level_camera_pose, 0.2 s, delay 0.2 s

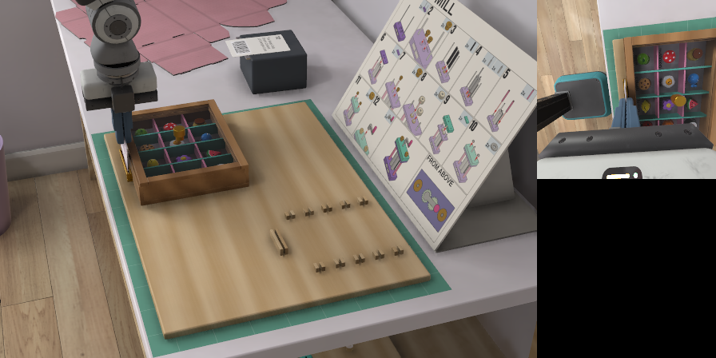R -242 717 1200, -5 99 13, 96 1 30, 1. Base. Camera 795, -1 56 83, 100 1 0
R439679550495599513596501530001 B500500500

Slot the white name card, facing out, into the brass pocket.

R439680549497600508596501529000
